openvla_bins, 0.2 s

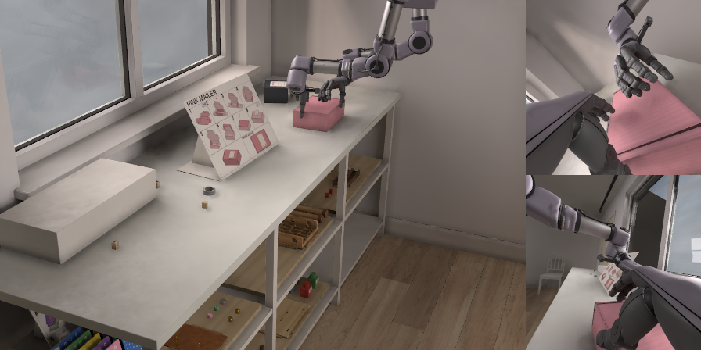R 297 -307 2936, -10 93 -36, -76 -30 -57, 58, tips 15 10 125, 24 84 126, 5 84 125, -14 84 122, -36 84 109. L 167 -282 2933, 3 76 65, -16 65 -75, 96, tips 15 11 123, 26 -105 124, 5 -99 126, -16 -105 122, -39 -101 104. Base. Camera 1793, 1 -91 -41

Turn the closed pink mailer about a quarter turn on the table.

133 115 139 140 115 150 164 128 127 128 128 129 128 128 129 128 128 128 128 128 128 128 135 122 114 144 122 124 255 128 127 128 128 128 128 128 124 127 128 129 128 128 128 128 128 128 128
